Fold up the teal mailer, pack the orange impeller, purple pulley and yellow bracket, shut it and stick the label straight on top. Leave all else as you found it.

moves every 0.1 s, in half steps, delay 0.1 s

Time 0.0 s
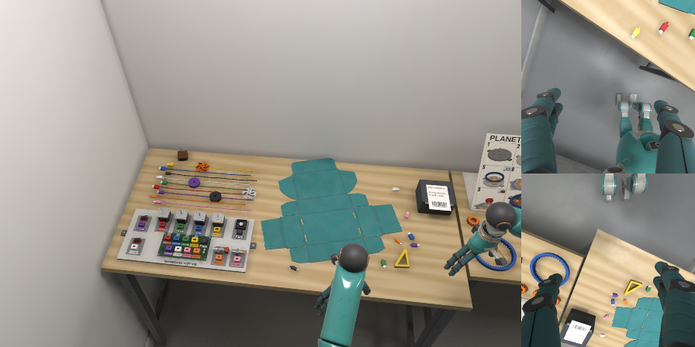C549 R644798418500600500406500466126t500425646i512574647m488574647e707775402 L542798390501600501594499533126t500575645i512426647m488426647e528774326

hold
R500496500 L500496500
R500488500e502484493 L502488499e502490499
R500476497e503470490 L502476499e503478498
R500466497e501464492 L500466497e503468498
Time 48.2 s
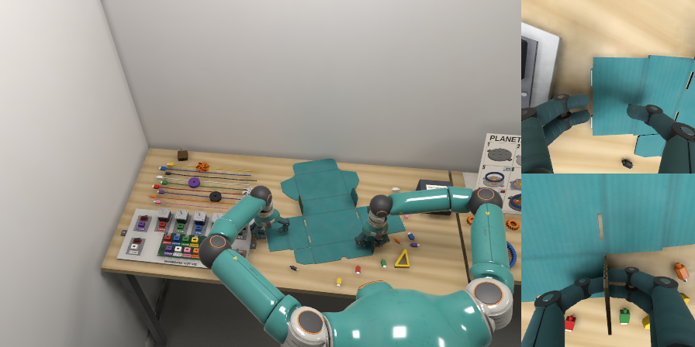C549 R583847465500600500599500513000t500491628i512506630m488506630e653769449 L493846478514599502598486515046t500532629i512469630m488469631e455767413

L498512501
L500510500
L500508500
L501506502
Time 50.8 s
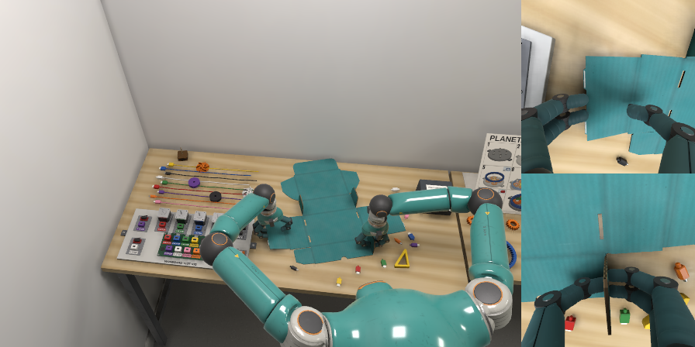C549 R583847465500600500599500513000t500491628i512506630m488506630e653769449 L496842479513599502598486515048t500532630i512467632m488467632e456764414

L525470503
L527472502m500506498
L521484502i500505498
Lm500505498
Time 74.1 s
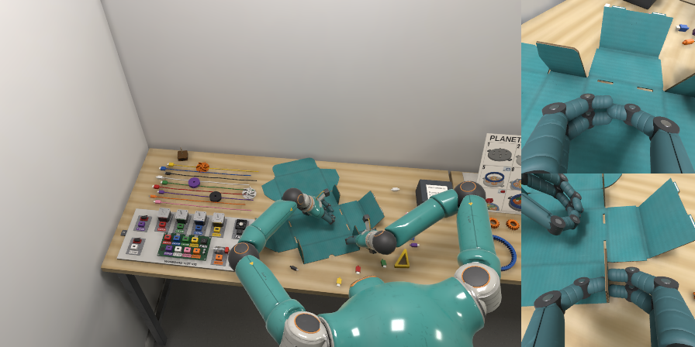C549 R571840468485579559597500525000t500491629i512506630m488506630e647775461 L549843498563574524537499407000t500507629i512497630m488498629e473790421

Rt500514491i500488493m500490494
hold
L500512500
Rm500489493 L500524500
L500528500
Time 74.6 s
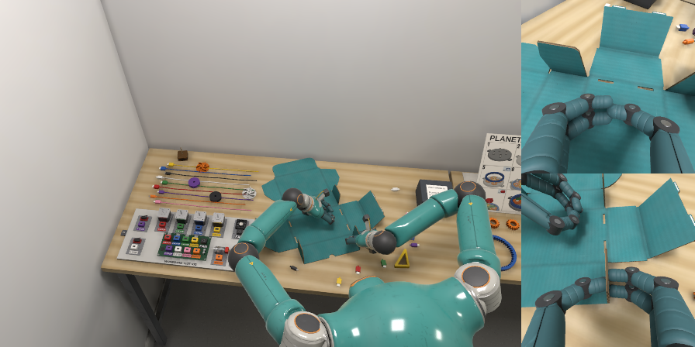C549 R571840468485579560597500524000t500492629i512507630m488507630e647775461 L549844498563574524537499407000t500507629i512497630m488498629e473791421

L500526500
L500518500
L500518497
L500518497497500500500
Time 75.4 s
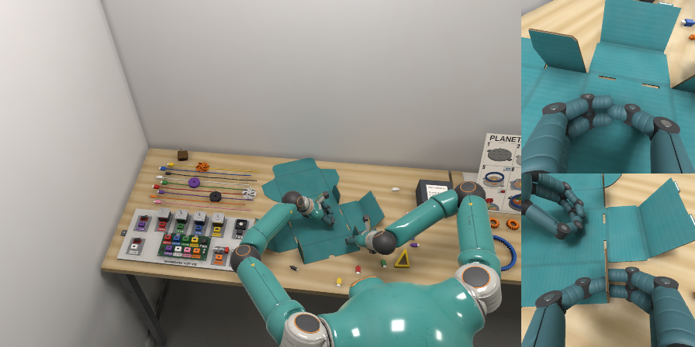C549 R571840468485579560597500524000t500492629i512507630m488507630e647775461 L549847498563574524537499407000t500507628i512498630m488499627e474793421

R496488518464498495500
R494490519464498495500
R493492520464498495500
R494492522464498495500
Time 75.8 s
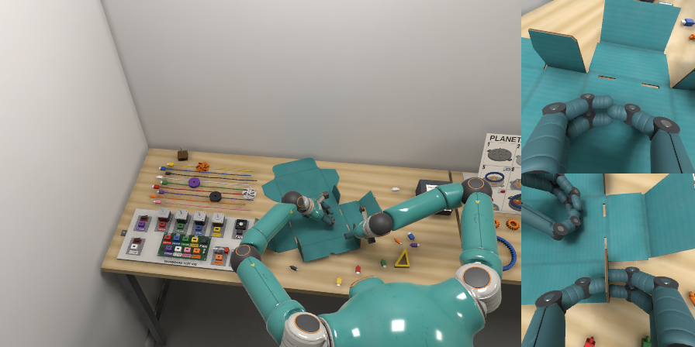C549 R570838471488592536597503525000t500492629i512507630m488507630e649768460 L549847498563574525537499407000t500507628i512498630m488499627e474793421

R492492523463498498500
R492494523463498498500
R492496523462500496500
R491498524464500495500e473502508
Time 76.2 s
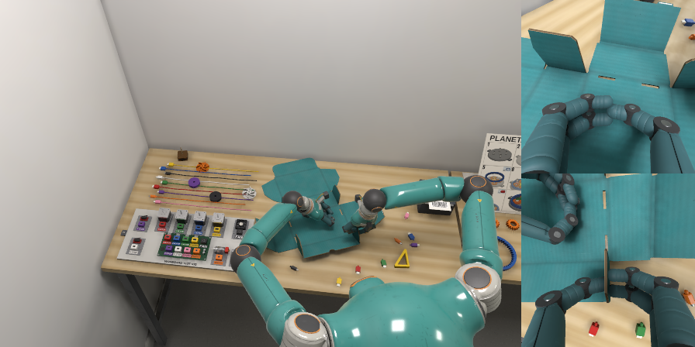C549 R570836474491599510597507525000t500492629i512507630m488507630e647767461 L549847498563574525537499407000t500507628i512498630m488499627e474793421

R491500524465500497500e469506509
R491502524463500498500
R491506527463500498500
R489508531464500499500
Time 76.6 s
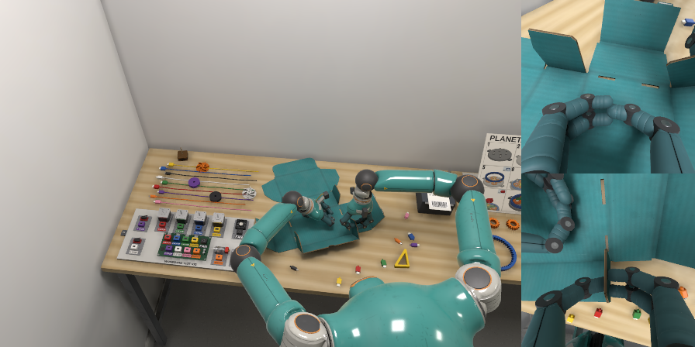C549 R569836478494598483597510522000t500492629i512507630m488507630e640770463 L549847498563574525537499407000t500507628i512498630m488499627e474793421

R487514532468502501500
R487518532471502502500
R489522531475504504500
R489526531481504504500
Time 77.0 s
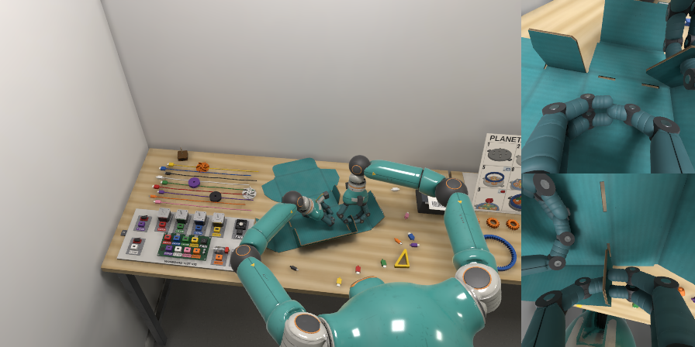C549 R567837484493592461597515519000t500491629i512507631m488507629e629775463 L549847498563574525537499407000t500507628i512498630m488499627e474793421

R489530526486504505500
R490530520491504504500i500486491
R492524513495504504500
R495516506498502501500
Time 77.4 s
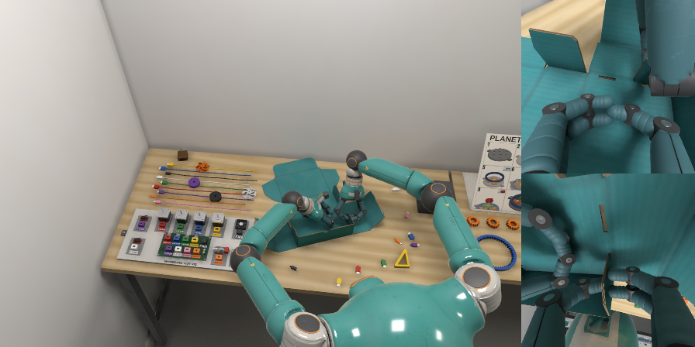C549 R566841488490587452597519515000t500491629i512507632m488507628e622779463 L549847498563574525537499407000t500507628i512498630m488499627e474793421

hold
hold
R498502494509500498500
R500490483515500496500
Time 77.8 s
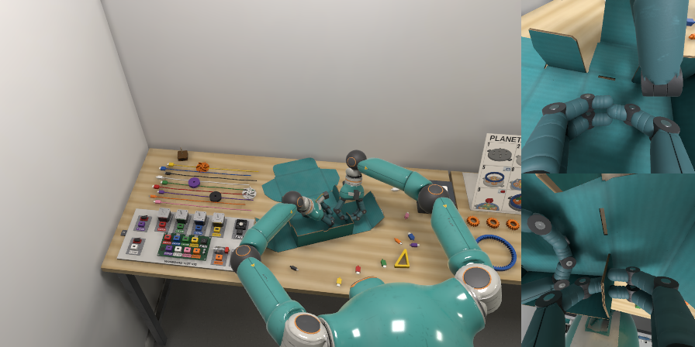C549 R566841488490587452597520514000t500491629i512507631m488508628e623779463 L549847498563574525537499407000t500507628i512498630m488498627e474793421

R501484472516500495500
R503482465520498497500
R507486462526498498500
R508490464526498498500t500511492i500490494m500490494
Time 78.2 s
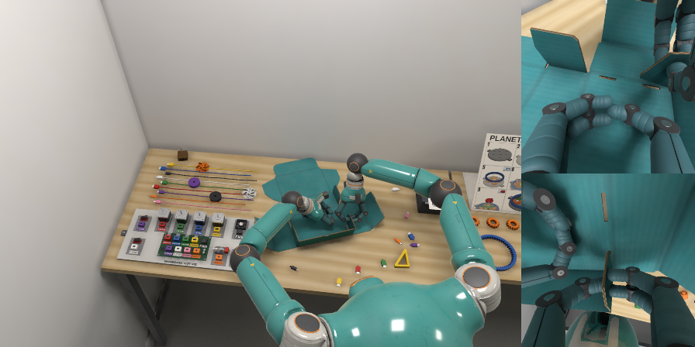C549 R567837483493594466597514519000t500491629i512507630m488507630e634773463 L549847498563574524537499407000t500507628i512498630m488499627e474793421

R505496476517498500500t500504498i500496499m500497498
Rt500499500i500501501m500501500
Rt500498500i500502501m500503500
Rt500497500i500504501m500504500
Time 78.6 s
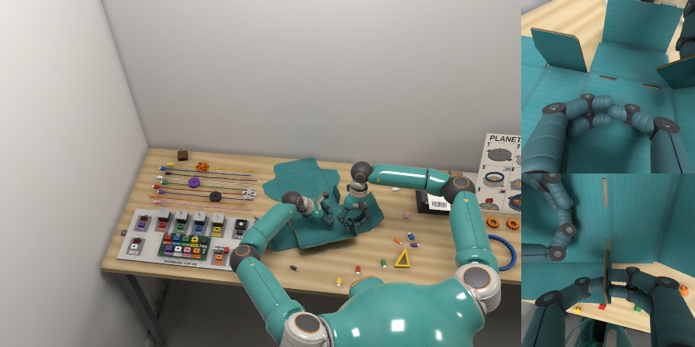C549 R567836479494597476597511521000t500490630i512507630m488508631e638770463 L549847498563574524537499407000t500507628i512498630m488499627e474793421

Rt500496499i500505500m500505499
Rt500488500i500513500m500511500
Rt500490500m500510500
Ri500508500
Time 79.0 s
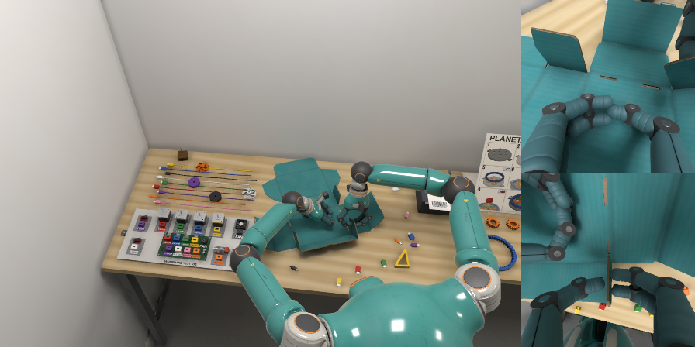C549 R567836479494597476597512521016t500483630i512515631m488515630e638771463 L549847498563574524537499407000t500507628i512498630m488499627e474793421

hold
hold
Rm500501500
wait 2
L500514497
L500500497500502500500
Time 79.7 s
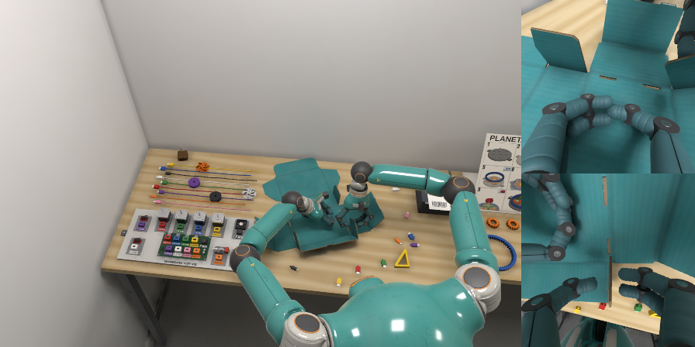C549 R567836479494597476597512521026t500478630i512521631m488521631e638771463 L549847498563574524537499407000t500507628i512498630m488499627e474793421

R498500504 L498486494501504502500
R494500525506500501500 L502482483510502503500
R487500550511500502500 L505486471518500504500
R482504569517500502500 L506502465521500504500
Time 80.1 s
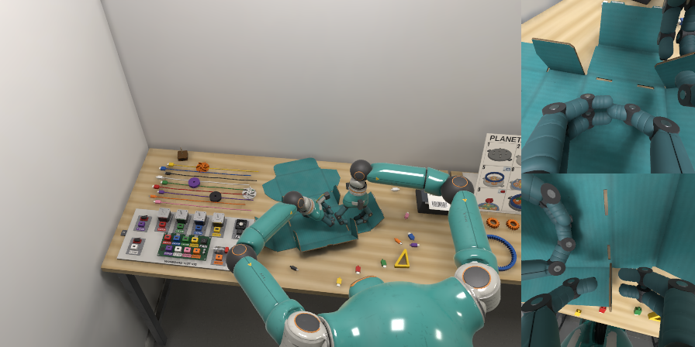C549 R566836485493598479597511521026t500478630i512521631m488521631e636770463 L549844495561574529536507407000t500507629i512497630m488498629e469790419

R480504583521500502500t500505500i500495500m500496500 L506512468520500503500
R479508588523500500500t500503499i500498499m500498499 L506524481511500502500
R478512587527500499500t500507497i500494498m500494498 L502530493
R478514587529500498500t500500499i500498499m500499499 L502522499
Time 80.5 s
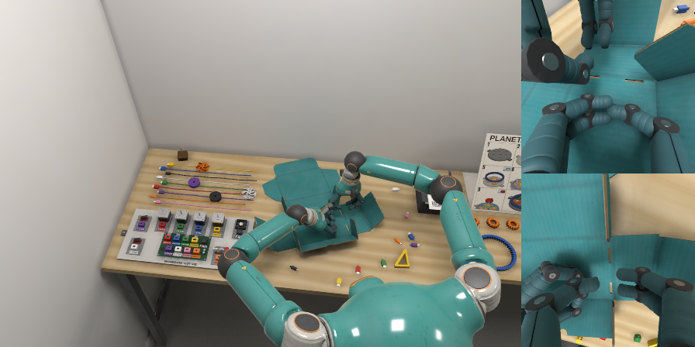C549 R562837504493600497597508523019t500482629i512518630m488518630e626771464 L550847491560571536536517408000t500507629i512497630m488498628e465791416

R478514584528500497500t500505497i500494498m500495498
R482516572524502495500t500500502i500500501m500499501
R487512555519502496500t500503499i500497499m500497499
R493506533513500498500t500497502i500501501m500502502
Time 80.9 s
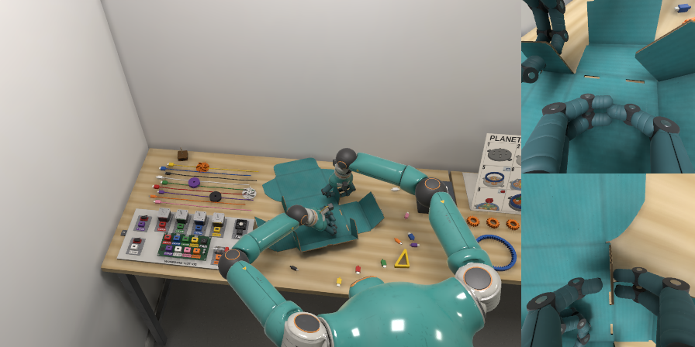C549 R558840518496599512597501523014t500484628i512514630m488515629e618772463 L551847491560571536535517408000t500507628i512497630m488498627e465791416

Rt500499501i500502501m500501501
Ri500502501
Rt500504501i500497501m500497501
Rt500505500m500496500
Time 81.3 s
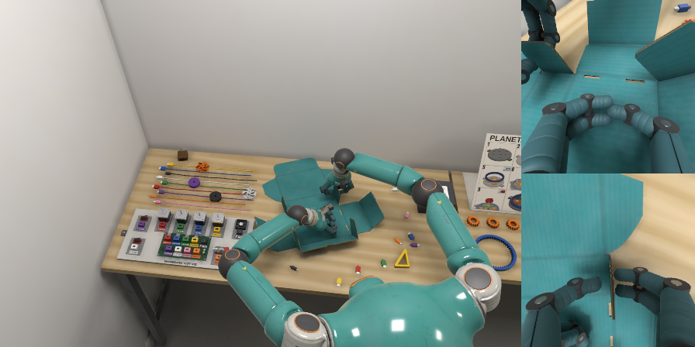C549 R558840521496599516597500523015t500484629i512515630m488516630e615772463 L551847491560571536535517408000t500507628i512497630m488498627e465791417

Rt500505500i500495500m500495500
Rt500504500i500495500m500495500
Rt500503500i500495500m500495500
Rt500503500i500495500m500495500
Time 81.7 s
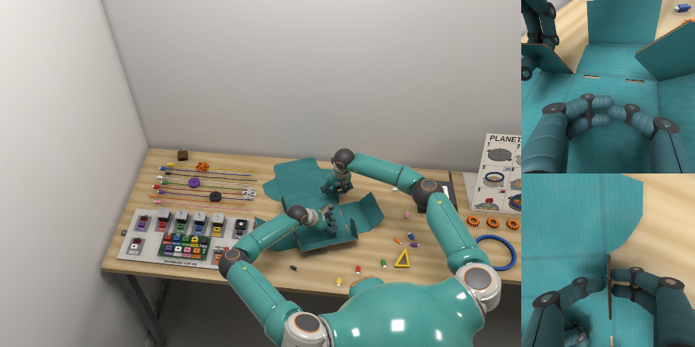C549 R558840521496599516597500523005t500489629i512510631m488511631e615772463 L551847491560571536535517408000t500507628i512497630m488498627e465791417

Rt500503500i500495500m500495500
Rt500499500i500499500m500499500
Rt500504496i500496497m500496497
Rt500510492i500492494m500492494
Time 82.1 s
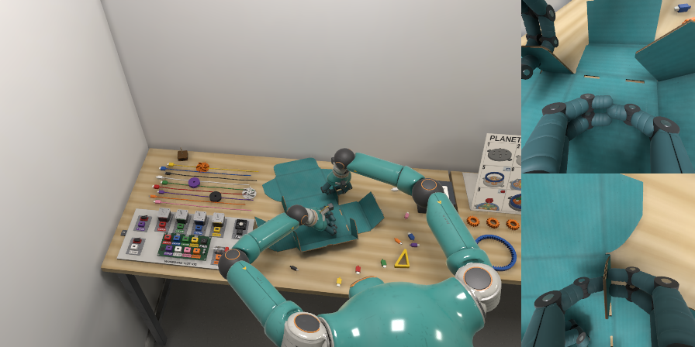C549 R558840521496599516597500523001t500490630i512507631m488507631e615772463 L551847491560571536535517408000t500507628i512497630m488498627e465791417

Rt500515489i500488492m500489492
Rt500513491i500489493m500490494
Rt500513492i500488493m500489494
hold
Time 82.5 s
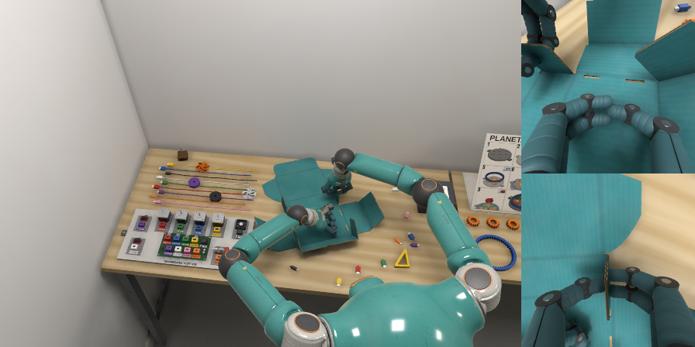C549 R558840521497599516597499523000t500492628i512507630m488507630e615772463 L550847491560571536535517408000t500507628i512497630m488498627e465791417

Rm500488493
Ri500487492
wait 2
R501494492511500504500
R504488482525502506500
R506486475530502507500e567468502
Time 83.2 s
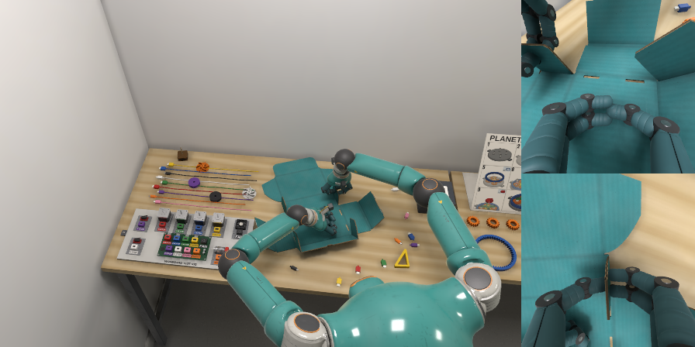C549 R558839520495597522597499523000t500492628i512507630m488507630e622770464 L550847491560571536535516408000t500507628i512497630m488498627e465791416

R505486471530500507500
R507488470532500509500
R506492468533500510500
R505494466532500509500
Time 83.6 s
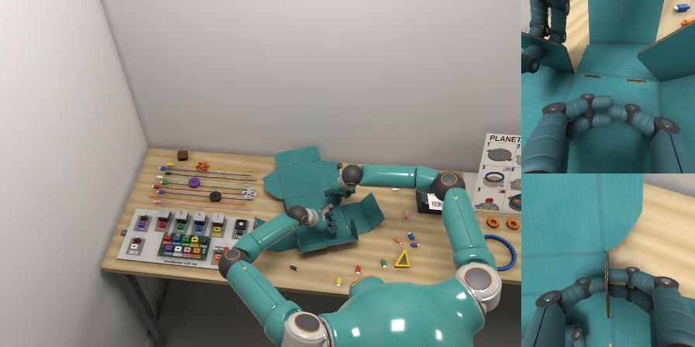C549 R560837515491589545598499522000t500492629i512507630m488507631e634766463 L551847490560572535535516408000t500507628i512498630m488499627e465791416

R503498465529498508500
R503502465522498506500
R503506465512500503500
R503510465507500502500
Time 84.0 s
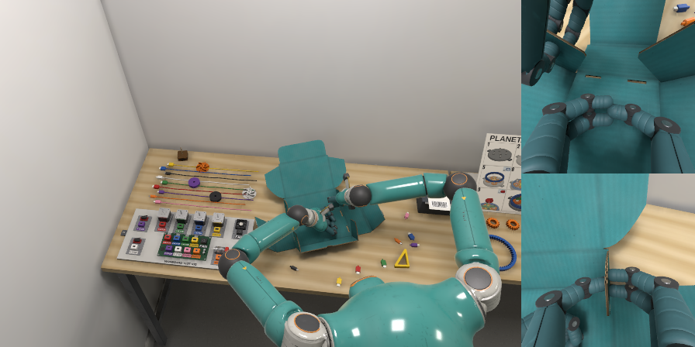C549 R561836509486577562598500522000t500492630i512507630m488506631e638767463 L551847490560572535535516408000t500508628i512498630m488499627e465791416

R505514466
R505518466500498500500t500514489i500488494
R503522468501498502500
R503526470501498502500
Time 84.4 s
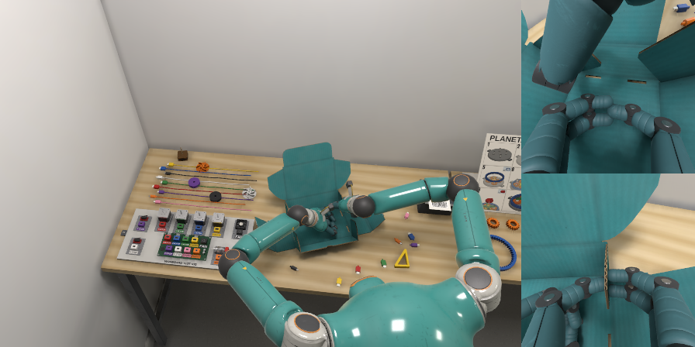C549 R562837504486575565598500521000t500491630i512507629m488506631e640768462 L551847490560572536535516408000t500508628i512498630m488499627e465791416

R502526476
R500522483499498498500
hold
hold
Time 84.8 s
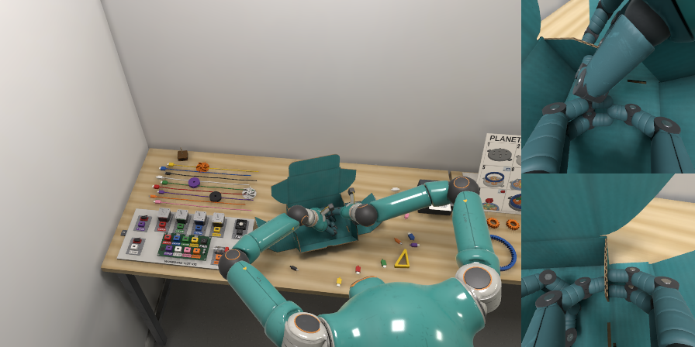C549 R563840500485573566598500521000t500492630i512507629m488506631e641771462 L551847490560572536535516408000t500508628i512498630m488499627e465791416

hold
R499510498
R500510500i500489495m500489491 L493512500
L476492495496506501500
L457470490492510503500
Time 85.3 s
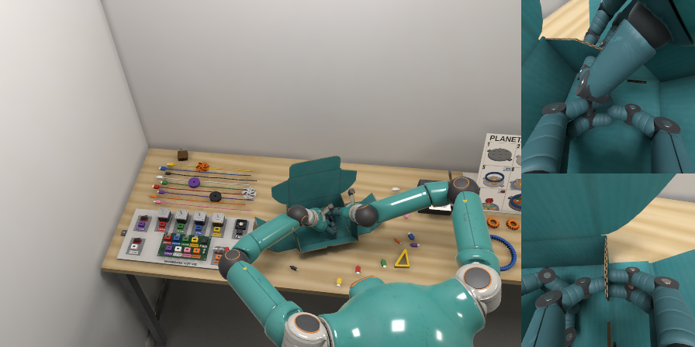C549 R563840500485573566598500522000t500492629i512507629m488506630e641771462 L550847490560572535535516408000t500507628i512498630m488499628e464791416

L444440485494508505500
L438426481495506504500
R500510500 L436424481501504502500
L433426481506502501500e450452460
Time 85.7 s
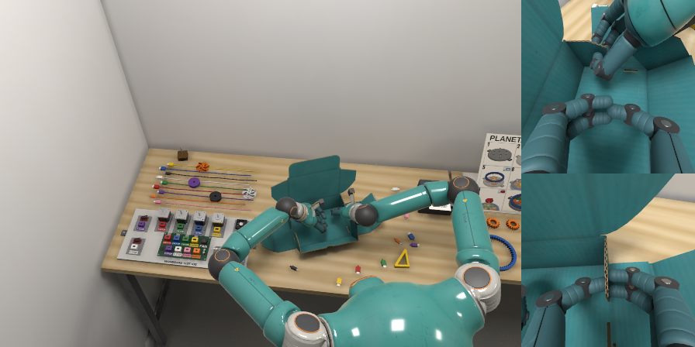C549 R563840501485573566598500522000t500492629i512507629m488507630e641770462 L539836486560575529530513405000t500507629i512498630m488498629e458784412

L427432480507498502500
L425442477507498500500
L420466470508500497500
L411494462506500495500
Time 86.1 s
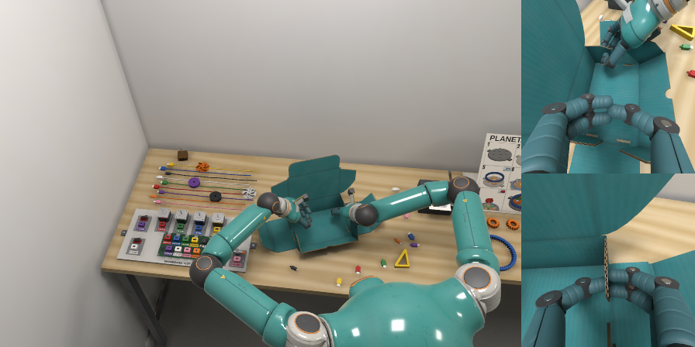C549 R563840501485574566598500522000t500492629i512507629m488507630e641770462 L522820481559573534530519407000t500507629i512498630m488498629e444774398

L409514459506500495500
L411522459506502495500
L425524464506502495500
Ri500490496m500488491 L441520472504500495500
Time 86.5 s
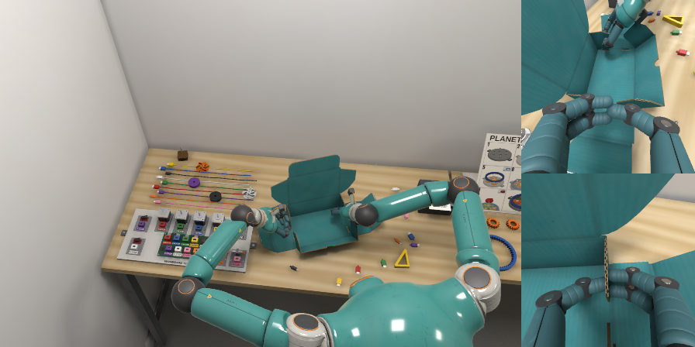C549 R563840501485574566598500522000t500492629i512507629m488507630e641770462 L502822472562569537531523408000t500507629i512498630m488498629e435776380

L468512484
L490504497500500500500
L500502503
L501502502
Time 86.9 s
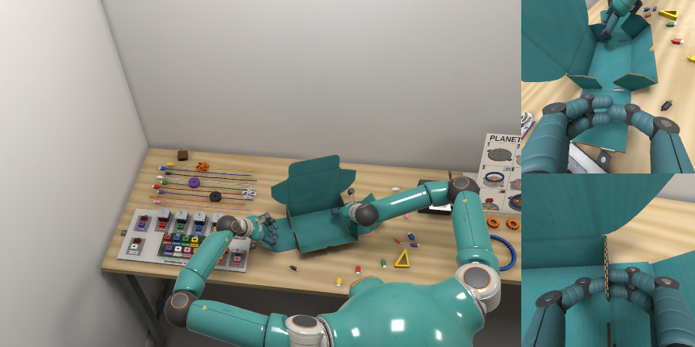C549 R563840501485574566598500522000t500492629i512507630m488507630e641770462 L496824469563568538531523408000t500507629i512498630m488498629e434776377

hold
hold
Lt500503503i500496503m500496504
Lt500522513i500478513m500480514
Lt500556514i500436515m500438516
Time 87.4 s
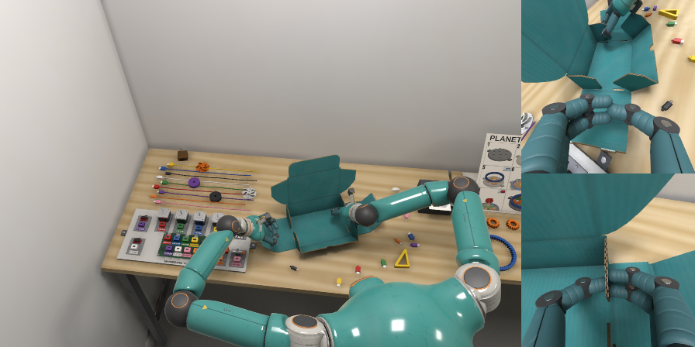C549 R563840501485574566598500522000t500492629i512507630m488507630e641770462 L497824469563568538531523408002t500512633i512493634m488493634e434776377

Lt500583498i500412500m500412500
Lt500568490i500427490m500426490
Lt500546482m500456485
Lt500520487i500480486m500478486
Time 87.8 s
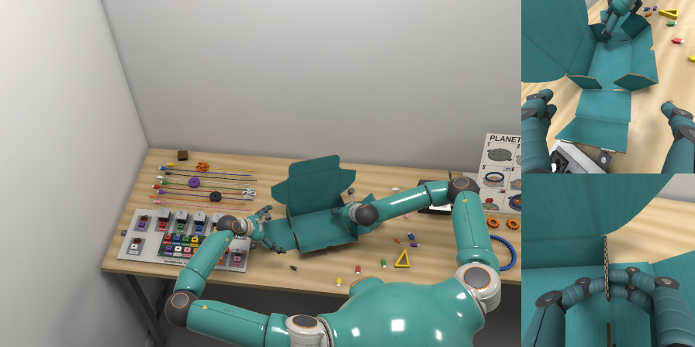C549 R563840501485574566598500522000t500492629i512507630m488507630e641770462 L497824469563568538531523408126t500592633i512408636m488409637e434776377

Lm500489492
Li500493495
L502514509496502498500e505506514
L504538525487504492500e516526538
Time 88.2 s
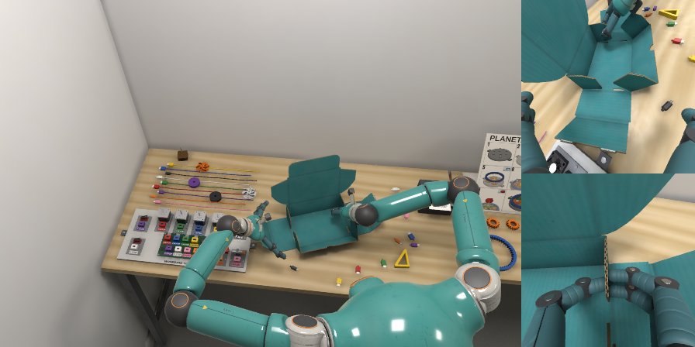C549 R563840501485574566598500522000t500492629i512507630m488507630e641770462 L497824469563568538531523408126t500601626i512399629m488398629e434776377

L512558536483504488500
L521564537483504488500
Rt500513489i500490497 L531562531489504488500
L542558526497502490500
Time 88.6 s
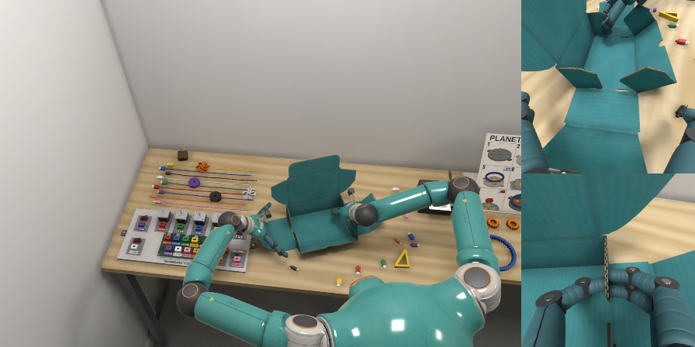C549 R563840501485574566598500522000t500492629i512507630m488507630e641770462 L501838476571565527529509405126t500601626i512397629m488398629e441788390

L548550517501502492500
L550534513502502493500
L540516510501500494500t500498502i500502501m500501501
L520502507499500496500t500492506i500506505m500506505
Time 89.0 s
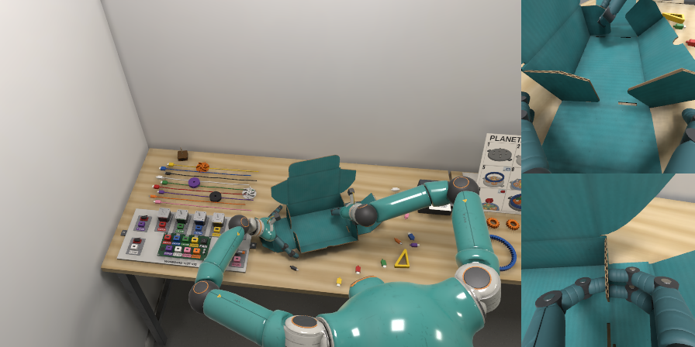C549 R563840501485574566598500522000t500492629i512507630m488507630e641770462 L512846479575561527528508404126t500601626i512398629m488398629e446796394

L505492506496500498500t500495504i500506503m500505503
L501488504t500496504i500504502
L504488505496502498500t500502499i500509505m500509505
L504490505496502498500t500497503i500499500m500500501
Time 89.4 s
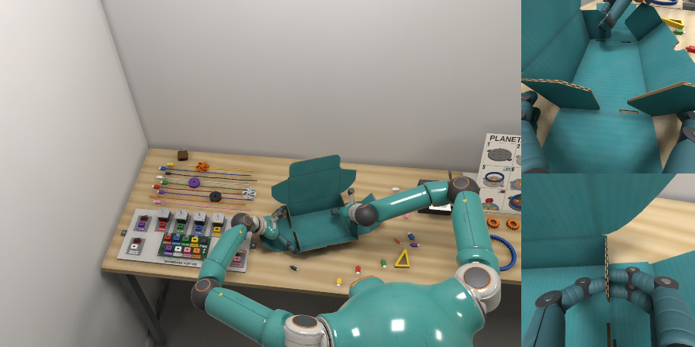C549 R563840501485574566598500522000t500492629i512507630m488507630e641770462 L513844480576561524527505404126t500597630i512405633m488404633e447795396

L502490506494500499500t500491506i500503503m500503503
L502488506494500499500t500482510i500507505m500508505
L505490506496502498500
L505492506496500498500t500482509i500510506m500511506
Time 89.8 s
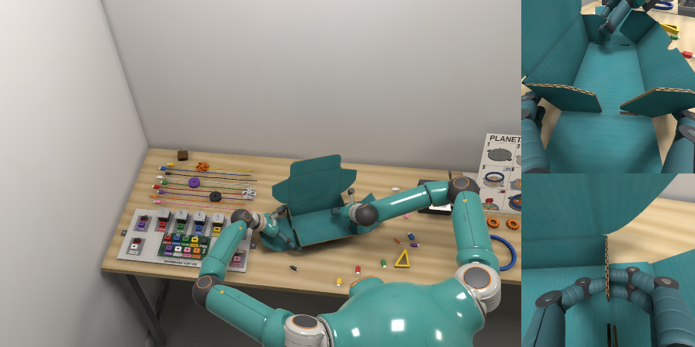C549 R563840501485573566598500522000t500492629i512507630m488507630e641770462 L513841481577561521526502403126t500588635i512411638m488412638e448794398

L506494508493500498500t500486507i500508504m500507504
L507496510t500487506i500508504m500506503
L508500507496500498500t500479509i500521507m500517505
Lt500480509i500521508m500516505
